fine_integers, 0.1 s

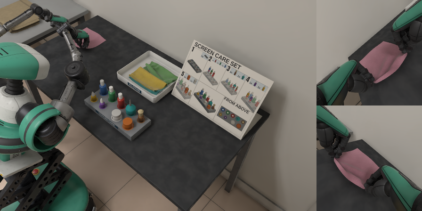R 666 223 39, 4 10 -99, 99 14 5, 0, tips 14 42 125, 22 49 125, 4 51 126, -13 47 122, -27 49 110. L 683 381 38, 1 -12 -99, -96 29 -5, 0, tips 14 -41 125, 23 -51 126, 3 -50 125, -13 -47 122, -27 -49 109. Base. Camera -169 -1016 1124, 52 41 -75, 63 -78 1
66591,22347,3945,-20326,-23419,-1594,0,1368,4240,12489,2185,4891,12510,376,5148,12597,-1271,4724,12180,-2715,4872,10953,68340,38090,3754,18275,-24782,1567,0,1406,-4069,12494,2265,-5056,12577,343,-5016,12538,-1286,-4652,12206,-2716,-4853,10948,0,0,0

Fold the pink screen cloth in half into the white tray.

66624,22337,4053,-20320,-23425,-1598,0,1555,5248,12175,2086,4375,12306,419,4743,12408,-1271,4717,12180,-2706,4868,10953,68320,38059,3821,18275,-24782,1565,48,1571,-5372,12050,2034,-4227,12258,394,-4637,12363,-1285,-4723,12206,-2723,-4935,10948,0,6,0
